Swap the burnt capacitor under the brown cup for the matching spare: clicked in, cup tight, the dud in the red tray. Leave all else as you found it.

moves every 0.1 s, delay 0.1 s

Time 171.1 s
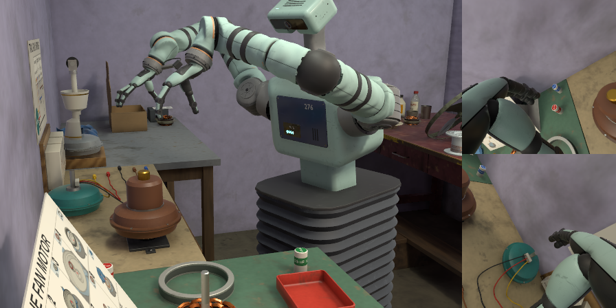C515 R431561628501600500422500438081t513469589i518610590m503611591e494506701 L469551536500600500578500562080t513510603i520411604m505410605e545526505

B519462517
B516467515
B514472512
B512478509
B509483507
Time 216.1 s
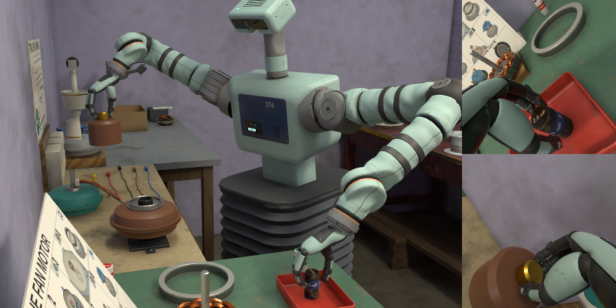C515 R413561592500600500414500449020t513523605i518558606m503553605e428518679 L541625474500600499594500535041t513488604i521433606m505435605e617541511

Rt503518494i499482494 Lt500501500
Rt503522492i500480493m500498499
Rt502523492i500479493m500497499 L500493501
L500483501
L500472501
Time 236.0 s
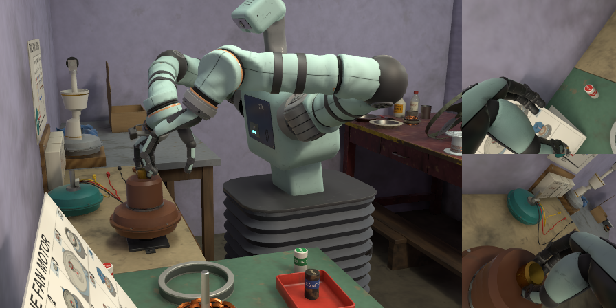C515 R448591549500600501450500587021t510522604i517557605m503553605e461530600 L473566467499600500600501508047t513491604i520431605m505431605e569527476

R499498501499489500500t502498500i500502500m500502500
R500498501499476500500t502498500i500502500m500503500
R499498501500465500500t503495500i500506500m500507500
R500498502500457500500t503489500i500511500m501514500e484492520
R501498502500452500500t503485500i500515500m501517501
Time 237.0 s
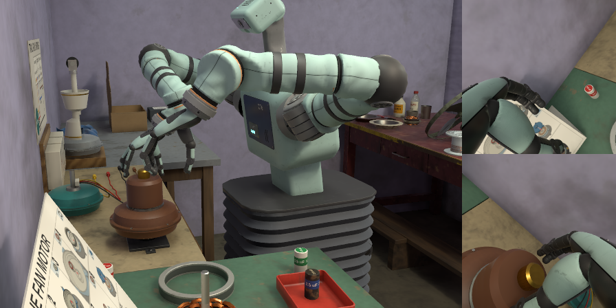C515 R447591549499600501402500478078t513494605i518586605m503584606e446526622 L473566467499600500600501508047t513491604i520431605m505431605e569527476

R500498501500450499500t498488493i500511493m500512493
R500499502499455499500t499493495i500505496
R499499502499462499500t500497498e489519525
R499498501499472499500
R499499501499482499500
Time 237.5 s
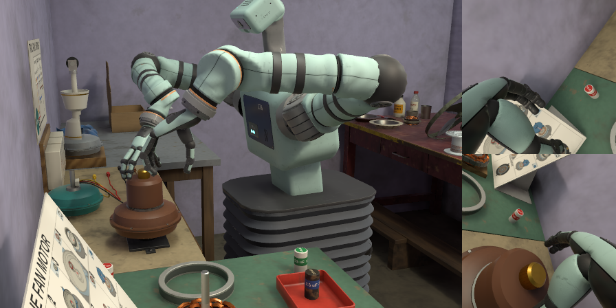C515 R447591549499600501460500408081t512478596i518601597m503601598e437534642 L473566468500600500600500508047t513491604i520431605m505431605e570527476

R500504501500491499500
R500508501t501502501i500499501m500498502
R500510501t500504502i500497502m500496503
R500510502t500506504i500494504m500494504
R501506502t500511506i500489507m500489506
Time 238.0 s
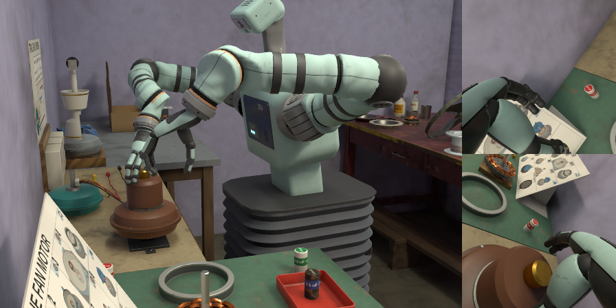C515 R447594549500600501472500404081t513479597i518600597m503600599e436537643 L473566467500600500600500508047t513491604i520431605m505431605e570527476

R501502501500501500500i500490506m500493504
R501500501500507500500i500495503
R501499501500514500500t500502501i500498501m500501500
R501499502500524501500t501515503i499489503m500496500
R501499502500535501500t502530504i499479505m500490501
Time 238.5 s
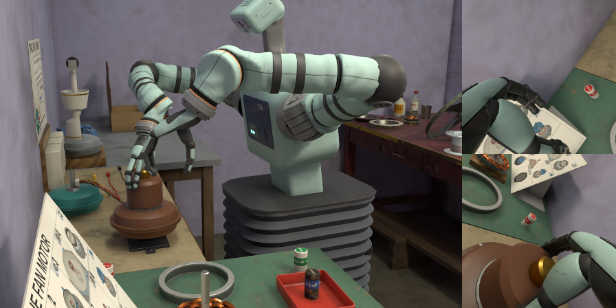C515 R447596549500600501462501408081t512489603i518592603m503591604e436538641 L473566467500600500600500508047t513491604i520431605m505431605e570527476

R501499501500543500500t502541501i499471504m500486501
R500499501500549500500i499471504e515489462
R500500501500551501500t502537502i499473504m500486501
R500500501500552501500t502528503i498479504m500490501
R500500501500552501500t501519503i498486503m500494501
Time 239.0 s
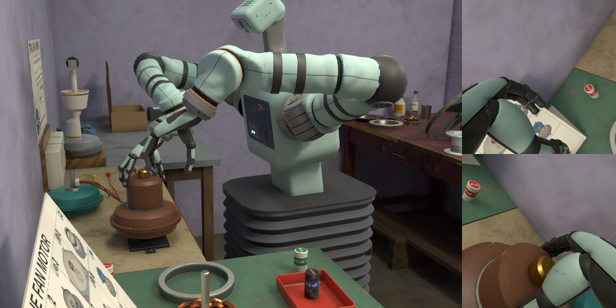C515 R447596549500600500406500466081t512491604i519589604m503588605e443531625 L473566467500600500600500508047t513491604i520431605m505431605e569527476

R500500501500552501500t502517504i499488503m501496501e523504462
R500500501501551501500i499489503m501497501
R501500502501550500500
R501500501500546501500
R500500501500539501500t501514504i499492502m500498500
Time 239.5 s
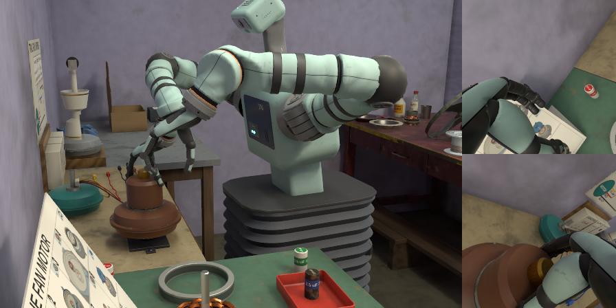C515 R447596549500600500420500560081t512488603i518588604m503587605e455532605 L473566467500600500600500508047t513491604i520431605m505431605e569527476

R500500502500529500500t500504501i500497501m500499500
R500500502500517500500t500499500i501500500m500501500
R500499502500503501500t501499500i500501499
R501499502500489500500t501499500i500502499m500502500
R501499501500476500500t501498499i500503498m500503499e492498508
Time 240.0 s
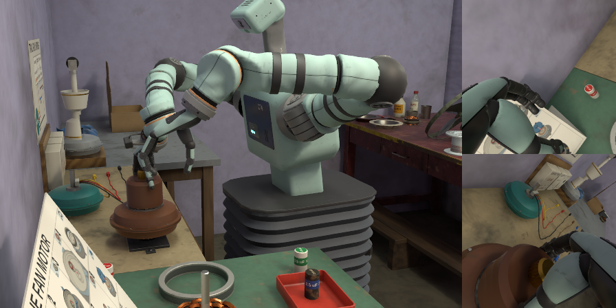C515 R447596549499600500453500588081t511486602i518590604m503588605e460534600 L473566467500600500600500508047t513491604i520431605m505431605e569527476

R501499501500465500500t500495497i500506497m500507497
R501498502500457500500t501494496i500507496m500508495
R500498502500452500500t501496498i500504498
R501498502500450500500i500502499m500504498e478496531
R501498502500449500500
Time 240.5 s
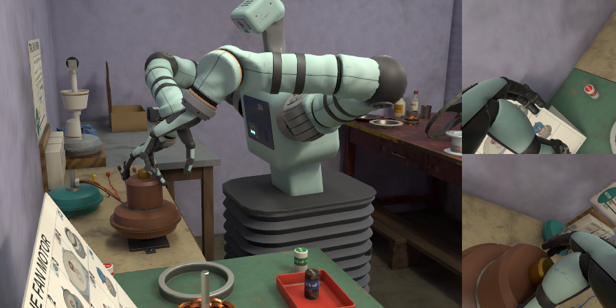C515 R447597549499600500407499537081t512480599i518597600m503596601e452530609 L473566467499600500600500508047t513491604i520431605m505431605e569527476

R500499501500449499500t500501500
R500499501500450499500e477511539
R500498501500450499500
R500499502500451499500
R500499502500455499500
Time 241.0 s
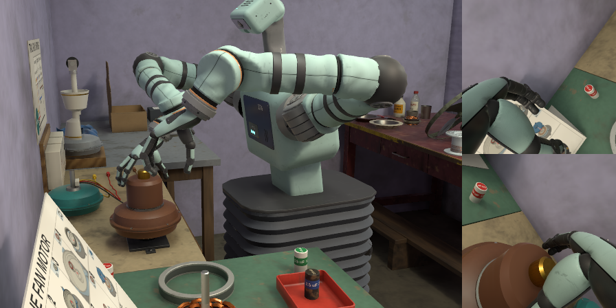C515 R447596549499600501424500435081t513481599i518597600m503598601e439534634 L473566467500600500600500508047t513491604i520431605m505431605e569527476

R500498501499461499500t500503501i500496502m500497502
R499499501499472499500t500506502i500494503m500494503
R499500501499482499500i500494503
R499499501499491499500t500503502i500495503m500494503
R500499501i500496502m500495502
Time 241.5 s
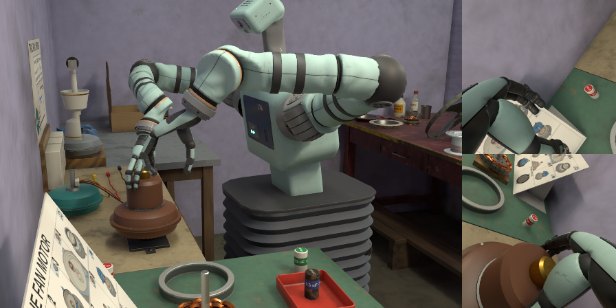C515 R447597549499600500470500405081t513485601i518592602m503593603e436538642 L473566467500600500600500508047t513491604i520431605m505431605e570527476

Rt500501501i500501500
Rt500505502i500501499
R501499502500502500500t500510503i500492503m500498501
R500499502500507500500t500522504i499483505m500493501
R500499501501513500500t501534502i499476505m500487501
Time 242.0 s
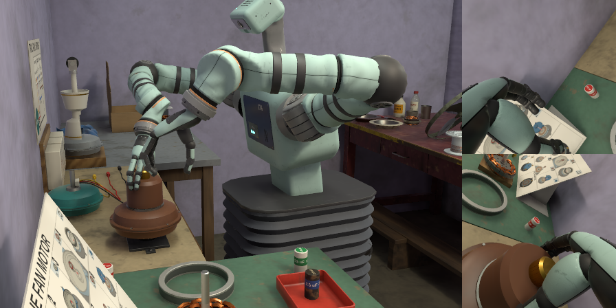C515 R447597549500600500471500404081t512489603i518591603m503590605e436538643 L473566467500600500600500508047t513491604i520431605m505431605e570527476

R501500501501524500500
R501500502500535500500t501532503i499475504m500486500
R500500501500544500500t501523504i499482504m501490500e510491470
R500500501501549500500t500516503i499486503m501492500
R501500502501551501500t500514503i499491502m500495500
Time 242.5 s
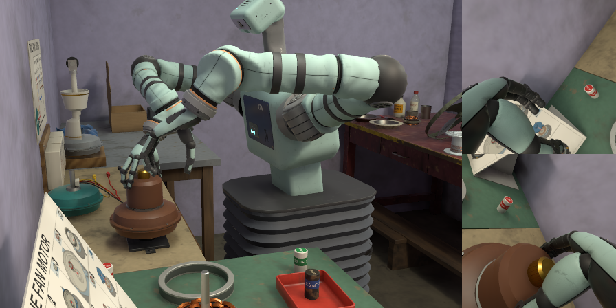C515 R447596549500600500426500433081t513490603i519589604m503587605e439534634 L473566467500600500600500508047t513491604i520431605m505431605e569527476

R501500502500552501500t500515504i499490503
R501500502500552501500t500517504m500494501
R501500502500552501500t501520504i499488503m500493501e524502461
R501500502500552501500t501519504i499489503m500494501
R501500502501551500500t501515504i499491503m500495501
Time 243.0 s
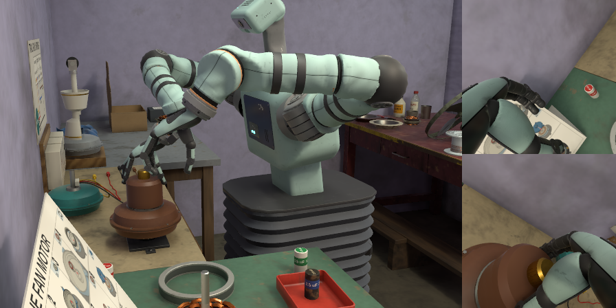C515 R447596549500600500403500525081t513488603i518589604m503587605e450530612 L473566467500600500600500508047t513491604i520431605m505431605e569527476

R501500501501546500500
R501500501500539501500t500511503i499493502m500497500e515514481
R501500502500529501500t500504502i500498501m500499500
R501500502500518500500t501500500i500501500m500501500
R501500501500503500500t501500500i500502499m500502500
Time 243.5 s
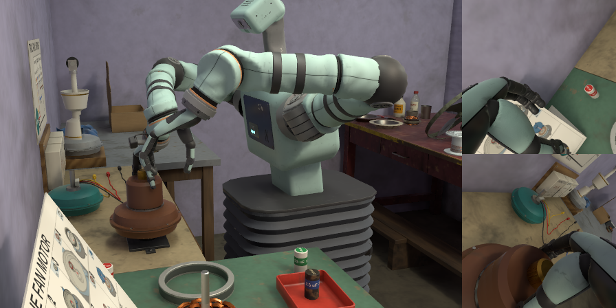C515 R447596549499600501449499586081t512487602i518589604m503586606e459535600 L473566467500600500600500508047t513491604i520431605m505431605e569527476

R501500501500489500500t501499500i500502499m500502500
R501499502500476500500t500498499i500503498m500503499
R501499501500465500500t500495497i501506496m500507497
R500499501500457500500t499493495i501510493m500509495
R500499501499452499500t500497497i501511492e479494527
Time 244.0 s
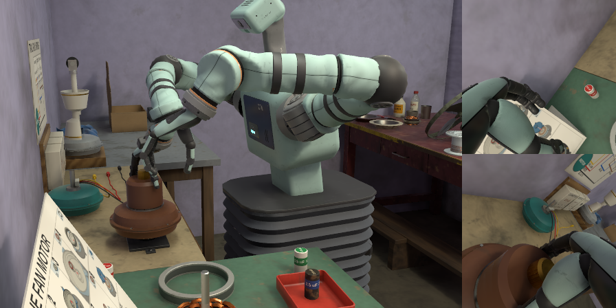C515 R447597549499600501427499568081t513484601i518591603m503591605e457532603 L473566467500600500600500508047t513491604i520431605m505431605e569527476

R501498502500450499500t500499499i500504496m501504498
R501498502500449500500t502501501i499500500e477500534
R500498501500449500500
R500499501500450499500t501500500
R501499502500450499500t499500500i500499501e478516541
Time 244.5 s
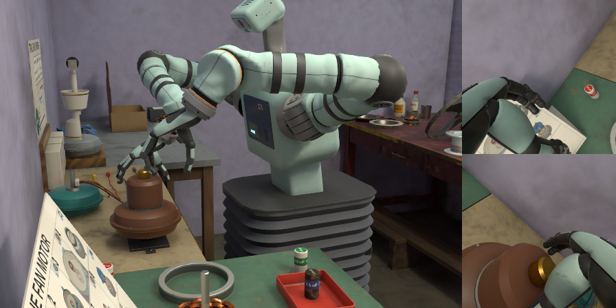C515 R447597549499600501402499478081t514481599i518598599m504598601e445530621 L473566467499600500600500508047t513491604i520431605m505431605e569527476

R500499502500450499500
R499499501499455499500
R499498501499462499500t500503501i500496502m500496502
R499499501499472499500t500505502i500494503m500494503
R500499501499483499500i500494503m500494503
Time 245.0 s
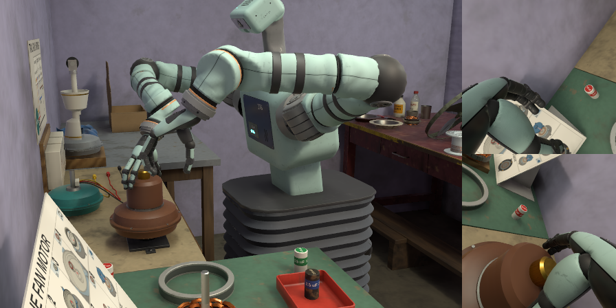C515 R447597549499600501460500408081t513482599i518596600m504596602e436538641 L473566468500600500600500508047t513491604i520431605m505431605e570527476

R500499501500498499500i500495503m500495503
R500499501500511499500t500502501i500496502m500495502
R500499501500524500500t500501501i500499500
R500499502500536500500t500503502i500500499
R501499502500544500500t500503502m499500500
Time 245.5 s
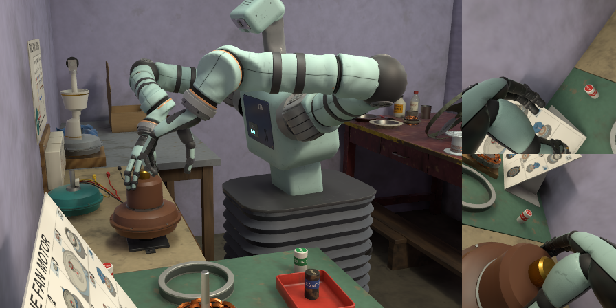C515 R447597549500600500452500412081t513487601i518591603m504589605e437537640 L473566467500600500600500508047t513491604i520431605m505431605e570527476

R501499501500549500500t500504501i500499500m500499500
R501498501500552501500t500515503i499490504m500494501e520490456
R501498501500552501500t501530503i499480505m500488501
R500498501500552501500t502540501i499474504m500485501
R500499501501552501500t502538500
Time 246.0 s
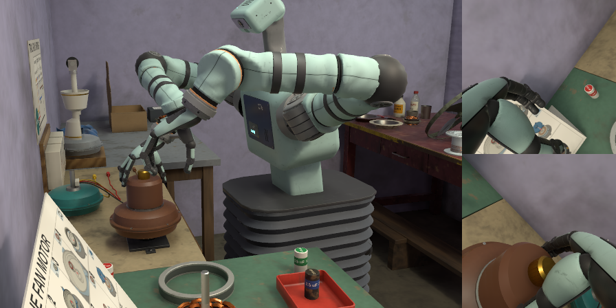C515 R447597549500600500401500485081t512491603i518589604m503588606e445531620 L473566467500600500600500508047t513491604i520431605m505431605e569527476

R500499501501552500500t502537503i499476504m500484499e523506466
R500499501500551500500t502527504i499483504m500488500
R500499501500546501500t502518504i499489503m500492500
R500499501500540501500t502513503i500493502m501495500
R501499501500529500500t501505502i500497501m500498500
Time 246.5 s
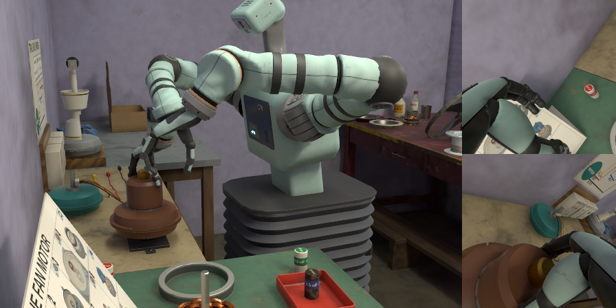C515 R447597549500600500431500572081t510488603i517588605m503586606e457533603 L473566467500600500600500508047t513491604i520431605m505431605e569528476

R501499501500517500500t501501500i501500500m500501500
R500499501500503500500t501500500i500501500m500501500
R500499501500490500500t501500500i500501500m500502500
R501499502500476500500t501500500i500501499m500502499e491498509
R501499502500465500500t501497499i500504498m500506498
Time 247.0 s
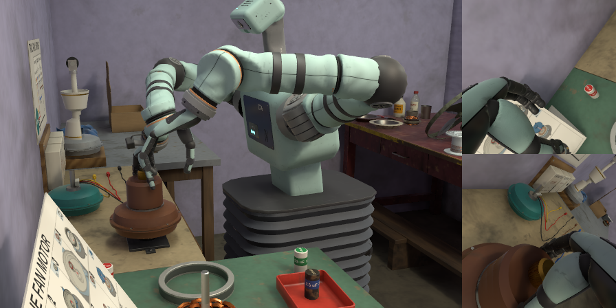C515 R447597549500600500448500585081t511486602i518591604m503588605e459534600 L473566467500600500600500508047t513491604i520431605m505431605e569527476

R500499502500457500500t499493495i500509494m501510494
R501499501500452500500t501492495i501510493m501508496
R501498501500450500500t501496497i501507494e479495530
R501498502500449500500t501501500i500501498
R500499502500449500500t501502501
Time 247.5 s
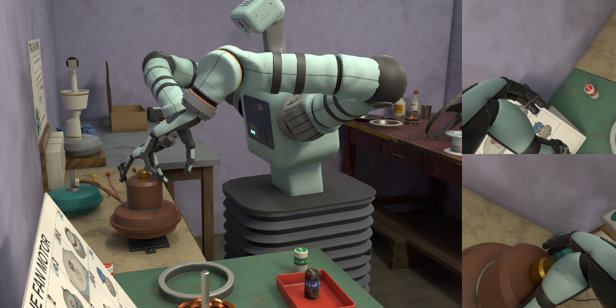C515 R447597549499600501402499518081t512479598i518598599m504598601e450530613 L473566467499600500600500508047t513491604i520431605m505431605e569527476

R500499502500450499500t501502500e476511541
R500498501500450499500i500499501
R500499501500450499500
R500499502500455499500
R499498502499462499500t500501501i500498502m500497502
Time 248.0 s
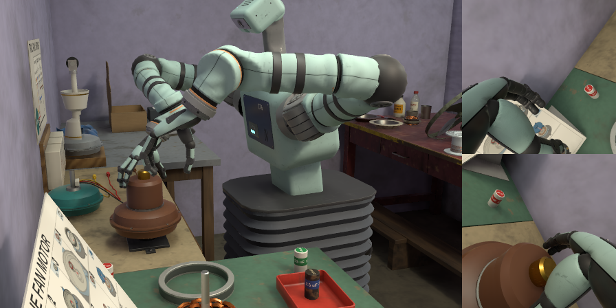C515 R447597549499600501431500428081t513482599i518598599m504598601e439534634 L473566468500600500600500508047t513491604i520431605m505431605e569527476

R499499501499472499500t500507504i500492505m500495503
R499500500499482499500t500509505i500494503m500495503
R500499500499492499500t500506504i500492504m500494503
Rt500502501i500496501m500495502
R500499502t500506501i500493502m500498500
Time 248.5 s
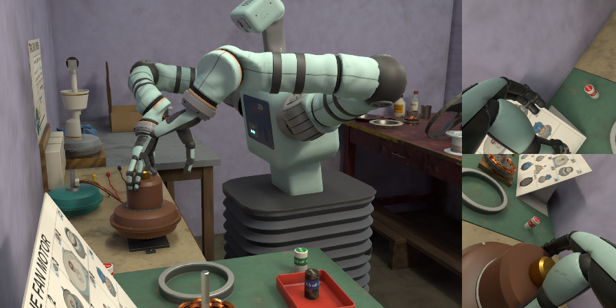C515 R447597549499600500472500404081t513488603i517592603m504592604e436538642 L473566467500600500600500508047t513491604i520431605m505431605e570527476

R500499502500500500500t500522504i500485504m500495500
Rt501536503i500476505m500490500
R501499502500501500500t501541501i499471505m500488501
R501499501500506500500t501538501i499472504
R501500501500514500500t501532502i499476504m500491501
